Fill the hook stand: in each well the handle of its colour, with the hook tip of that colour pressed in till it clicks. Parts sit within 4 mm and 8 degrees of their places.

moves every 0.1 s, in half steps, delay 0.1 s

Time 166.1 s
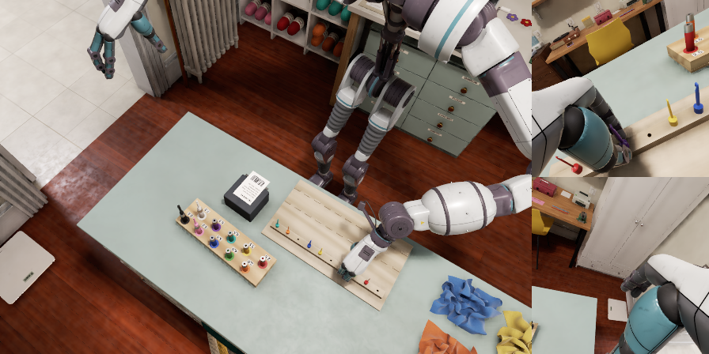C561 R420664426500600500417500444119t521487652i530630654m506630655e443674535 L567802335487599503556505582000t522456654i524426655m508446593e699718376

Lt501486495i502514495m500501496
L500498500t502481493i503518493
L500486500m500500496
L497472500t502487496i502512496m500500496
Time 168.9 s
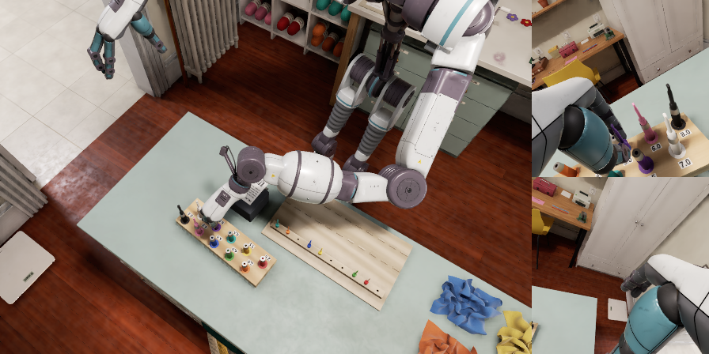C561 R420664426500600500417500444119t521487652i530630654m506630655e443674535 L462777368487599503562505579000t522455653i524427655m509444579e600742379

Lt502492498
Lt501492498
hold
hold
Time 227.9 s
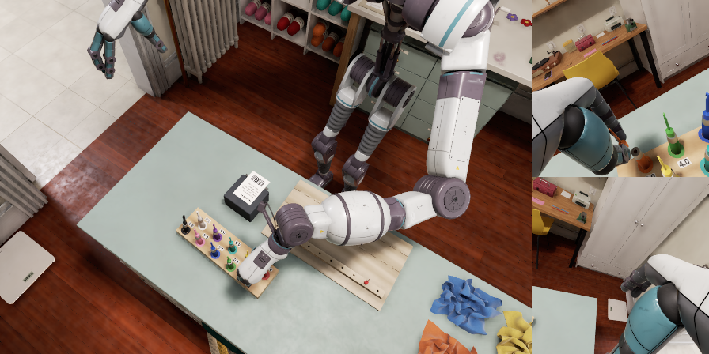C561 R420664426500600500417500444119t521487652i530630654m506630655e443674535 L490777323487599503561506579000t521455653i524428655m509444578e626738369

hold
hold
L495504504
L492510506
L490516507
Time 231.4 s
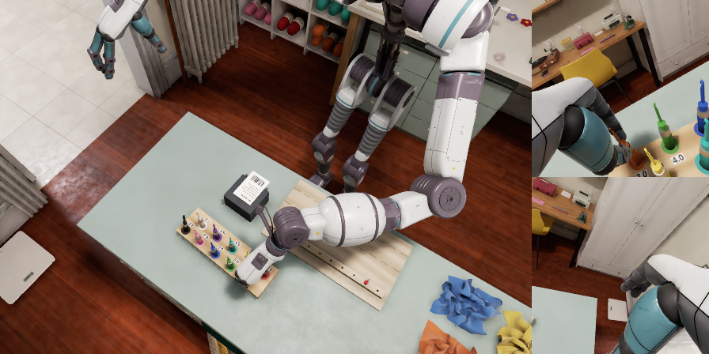C561 R420664426500600500417500444119t521487652i530630654m506630655e443674535 L488785324487599503561506579001t522457653i524427655m509444578e625740370

Lt500501500i500500499
Lt500503500i499498500
Lt500508500i499493500m500502503
Li499492500m500501505
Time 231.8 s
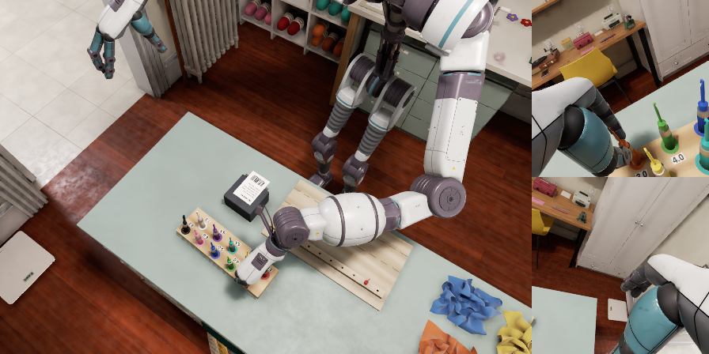C561 R420664426500600500417500444119t521487652i530630654m506630655e443674535 L488785324487599503561506579008t522462653i523422655m509445580e625740370

Li499495500m500501510
L502500499t500501500m500499506
L510492493m500500503
L523482485i500501500m500500503
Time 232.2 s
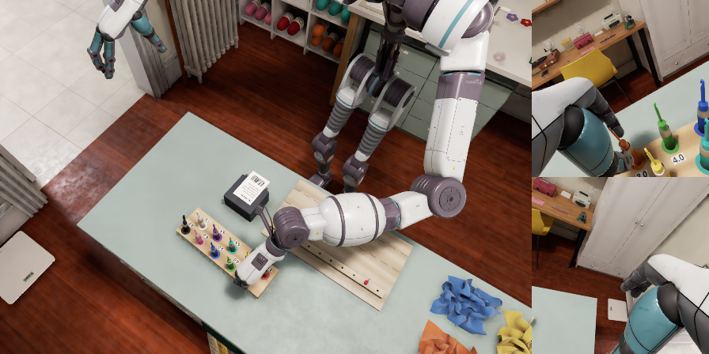C561 R420664426500600500417500444119t521487652i530630654m506630655e443674535 L489784324487599503561506579012t521465653i523419655m509445587e625740370

L546468472m500500503
L572462465
L601464470m500500503
L622476482502498499500t500499500i500501500m500500503e617476485
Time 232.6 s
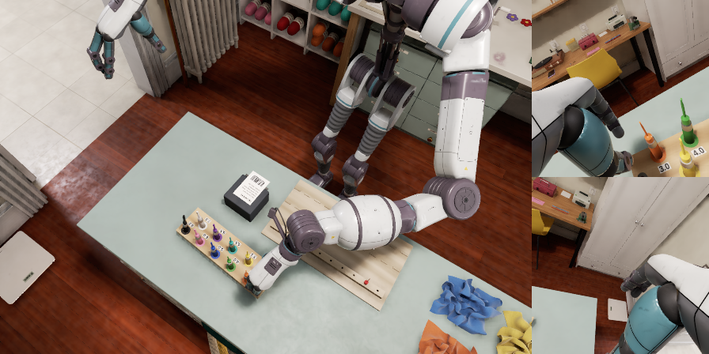C561 R420664426500600500417500444119t521487652i530630654m506630655e443674535 L502777318486599503561506579012t522464653i523419655m509445590e638736367

L635488495e631474493
L636496504500498500500t500494499i501506499m500500499e635472502
L636502509500496500500t500498500i500502500m500500501e637466511
L637508511502496499500t500496499i500504499m500500499
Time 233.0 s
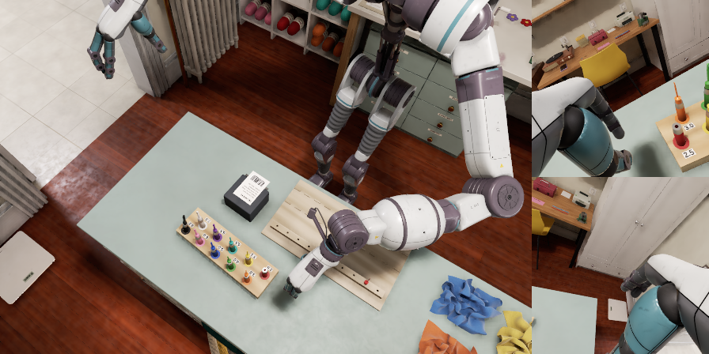C561 R420664426500600500417500444119t521487652i530630654m506630655e443674535 L534775318486599501558507581006t522461653i524423654m509446592e666731367

L637512511t500501501i500499501m500500501
L637516514503498498500
L637518514502496499500
L634518513t500501500
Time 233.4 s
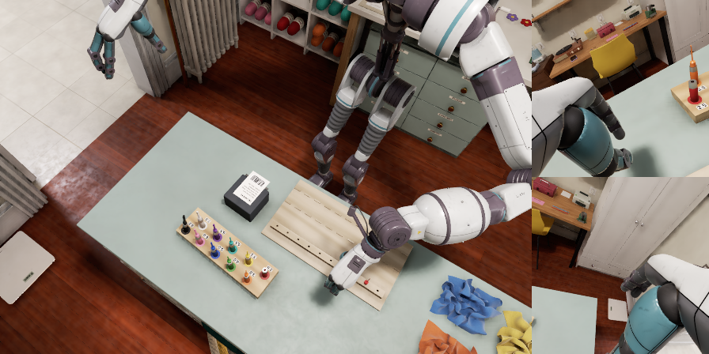C561 R420664426500600500417500444119t521487652i530630654m506630655e443674535 L559778320487599501557507582008t522462654i524422655m509446593e693718372

L627524514
L614526514
L583526509
L549524505
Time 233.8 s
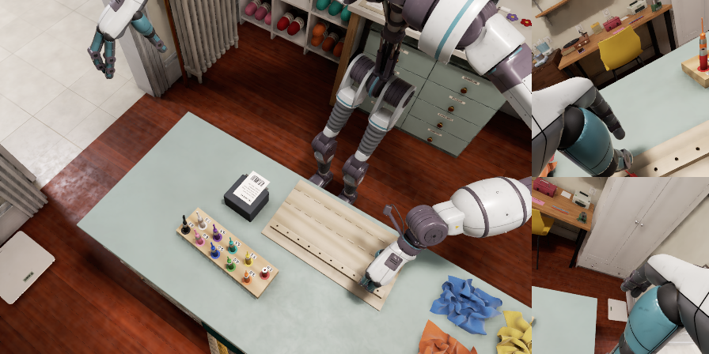C561 R421664426500600500417500444119t521487652i530630654m506630655e443674535 L582782322486599501556507582008t521462653i524422655m509446593e711700377

L520516503
hold
hold
hold
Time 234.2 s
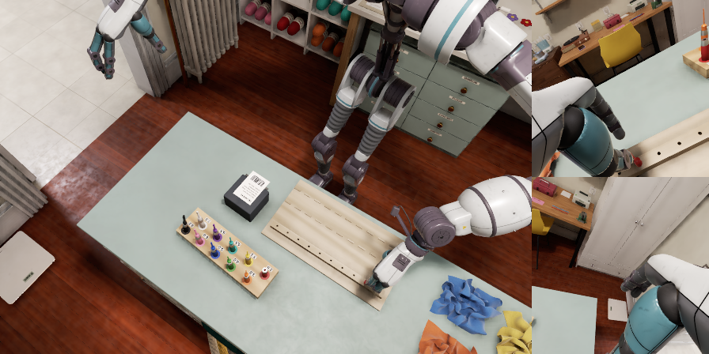C561 R420664426500600500417500444119t521487652i530630654m506630655e443674535 L585784323487599502557506582008t521462653i524422655m509446593e713698377

hold
L500512500502500499500
L500524500e493510498
L500540500
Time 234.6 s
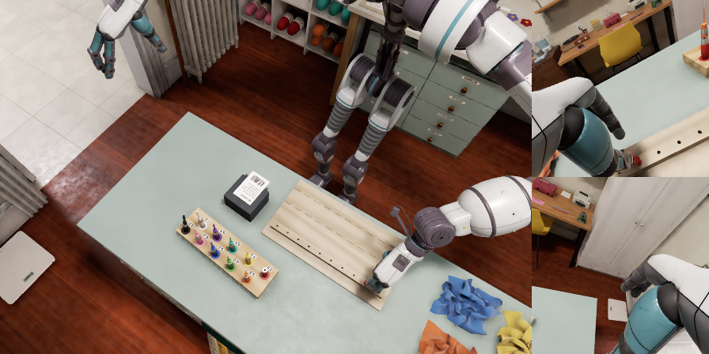C561 R420664426500600500417500444119t521487652i530630654m506630655e443674535 L585788323487599503557505582008t521462653i524422655m509446593e712699377

L499548498
L500558500
L500554500
L500544500
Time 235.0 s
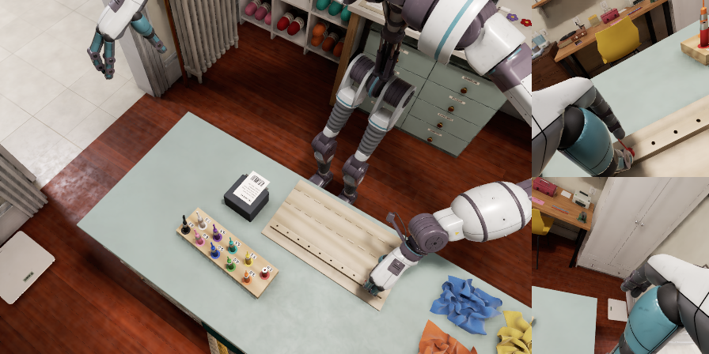C561 R420664426500600500417500444119t521487652i530630654m506630655e443674535 L585799323487599503557505582008t521462653i524422655m509446593e710706378

L501532502t500498500i500503500
L500518500t500495500i501506500
L500508500t500495500i501507500
Lt500495500i501507500
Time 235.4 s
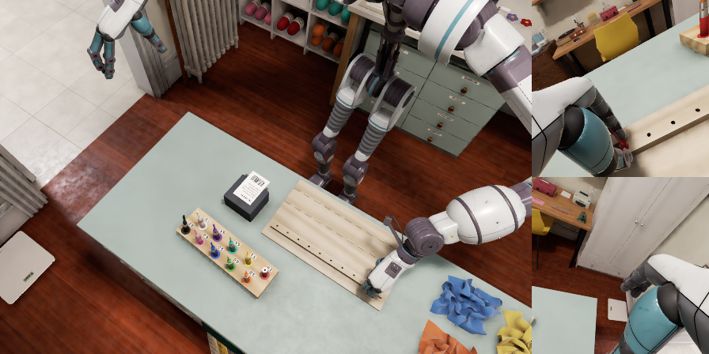C561 R420664426500600500417500444119t521487652i530630654m506630655e443674535 L585802323487599503557505582001t522458653i524427656m509446593e709709379

Lt500498500i500502500
Lt500494498i501508497m500500499
Lt501487495i502515494m500501496
L500498500t502482493i504520492
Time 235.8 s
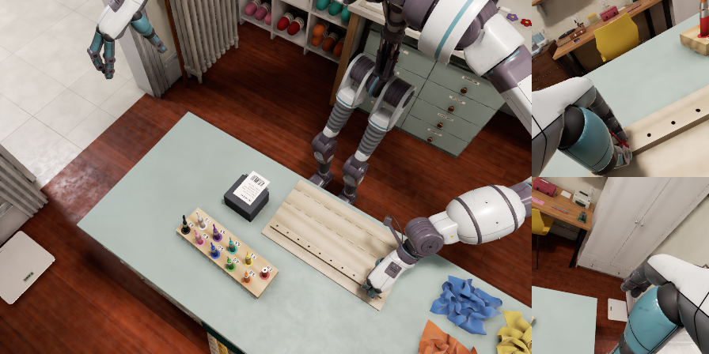C561 R420664426500600500417500444119t521487652i530630654m506630655e443674535 L585802323487599503557505582000t521457653i524429655m509446591e709709379

L500486500t502482494i503519493m500500496
L498472501i503519493m500500496
L491460502m500500496
L477456500m500500496
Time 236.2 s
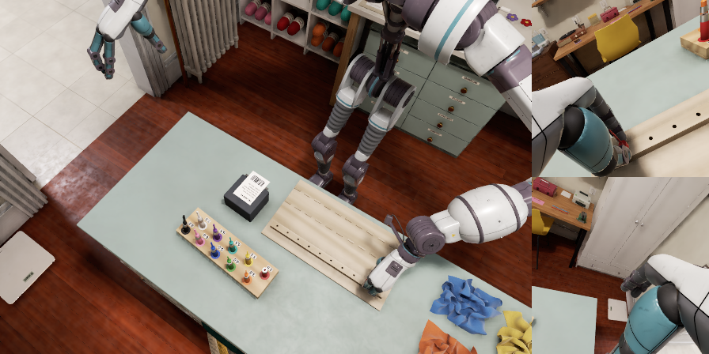C561 R420664426500600500417500444119t521487652i530630654m506630655e443674535 L584797323487599502557505582000t521456653i525430655m509446586e710706378

L448452497
L416450496m500500496
L392452497
L383456499500502500500m500500497e412568474
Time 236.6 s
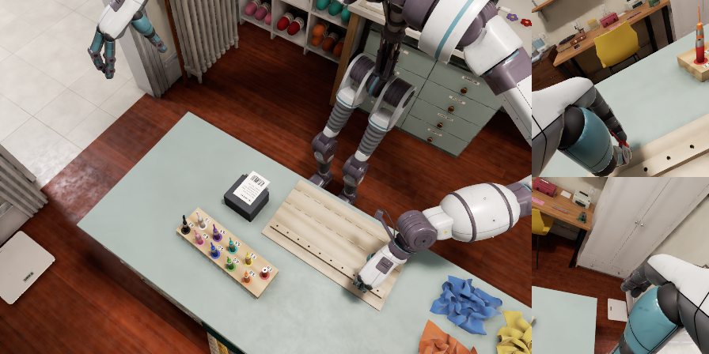C561 R420664426500600500417500444119t521487652i530630654m506630655e443674535 L565786323487599503557505582000t521456653i525430655m509446581e701715375

L378462503500504500500m500499498
L378466503500504500500
L375472505500504500500
L375476505498504501500
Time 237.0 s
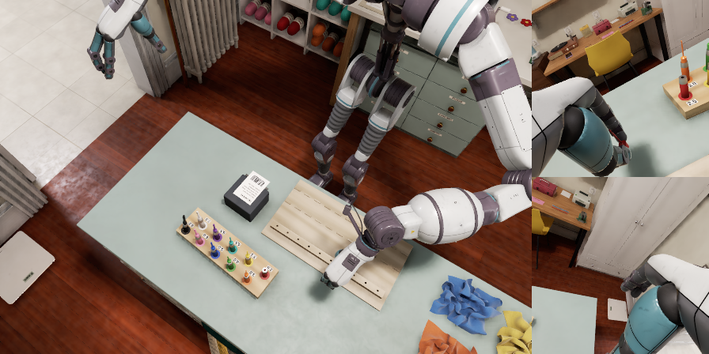C561 R420664426500600500417500444119t521487652i530630654m506630655e443674534 L543780323487599504559504581000t521456653i525430655m509445579e679728370

L375482508
L376484509498502501500e380532489
L379488513e383524492
L389492512497502500500e391518496
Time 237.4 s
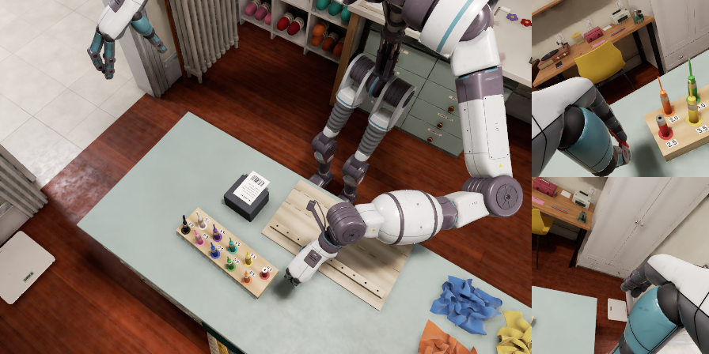C561 R420664426500600500417500444119t521487652i530630654m506630655e443674534 L517776325487599504561505579000t521456653i525430655m509445579e654735367

L415504515
L446508511
L476508508
hold
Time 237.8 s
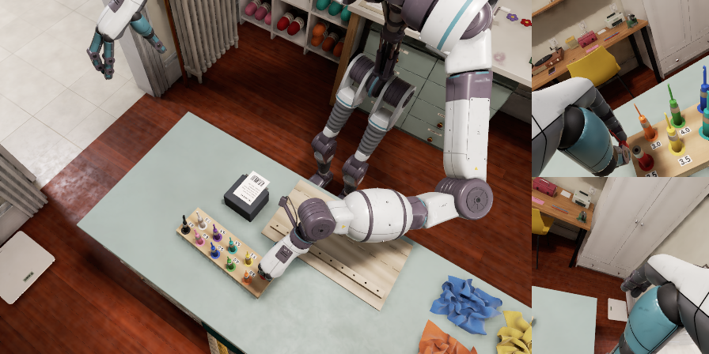C561 R420664426500600500417500444119t521487652i530630654m506630655e443674534 L504778328488599503561505579000t521456653i525430655m509445579e641738368

hold
L502500499
hold
hold
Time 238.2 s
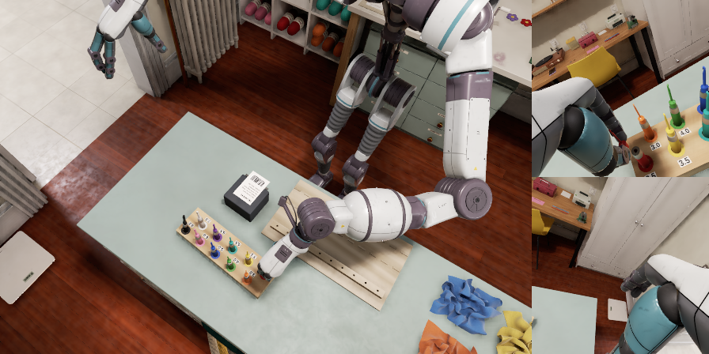C561 R420664426500600500417500444119t521487652i530630654m506630655e443674535 L504778327487599503561505579000t521456653i525430655m509445579e641738368

hold
hold
L495504504501500502500
L490510507503500500500
L490516507
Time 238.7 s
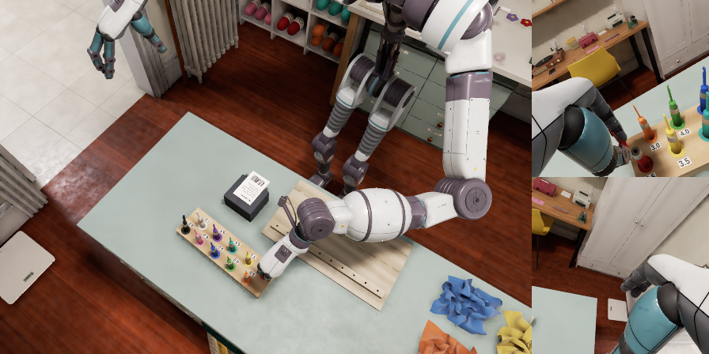C561 R420664426500600500417500444119t521487652i530630654m506630655e443674535 L503778328487599504561505579000t521456653i525430655m509445579e640739369

L492514503
L497514502
L500510500t504482494m500499499
L502508499
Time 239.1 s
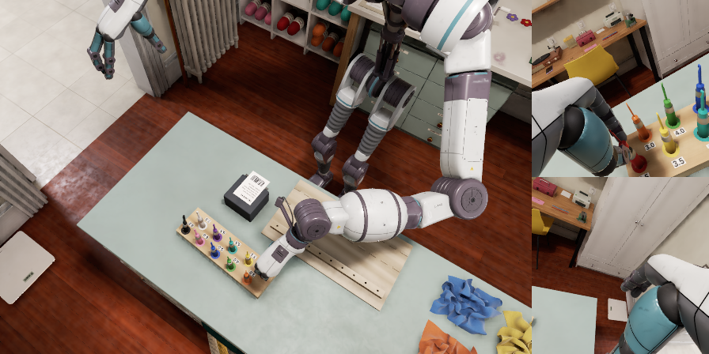C561 R420664426500600500417500444119t521487652i530630654m506630655e443674535 L502781329487599504561504579000t521456653i525430655m509445579e639740369

L500506500
L500508500
L500508500
L500506500
